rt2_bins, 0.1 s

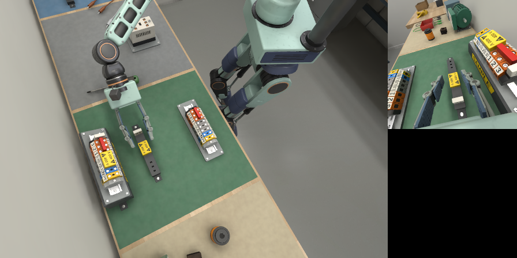R 511 380 72, -28 72 -64, 93 36 0, 53. Base. Camera 422 662 803, -12 -38 -92, -99 9 9

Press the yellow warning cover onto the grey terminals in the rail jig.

0 126 131 119 128 128 128 157 128 128 128
